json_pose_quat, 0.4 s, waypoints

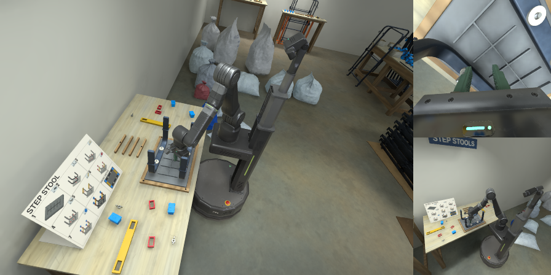R 340 350 75, -1 0 -100, 81 -59 -1, 40. Base. Camera 225 1137 1047, -1 -73 -68, -98 -13 16
{"arm": {"position": [0.340, 0.350, 0.075], "rotation": [0.002, -0.890, -0.455, 0.003], "gripper": 0.040}, "base": [0.000, 0.000, 0.000]}

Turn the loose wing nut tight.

{"arm": {"position": [0.308, 0.329, 0.074], "rotation": [-0.001, -0.848, -0.530, 0.001]}}
